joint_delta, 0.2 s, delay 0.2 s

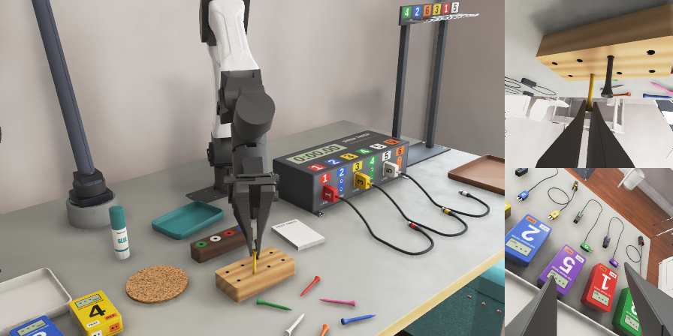R joints -35 -71 167 32 57 111, 282 -300 115, 85 7 -52, 43 -66 61, 75. L joints 28 0 126 9 85 -4, 405 103 70, 58 -41 -70, 56 83 -1, 8. Camera 929 -305 462, -73 57 -36, 62 78 -2

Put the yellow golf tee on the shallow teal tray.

L508440479574505504495
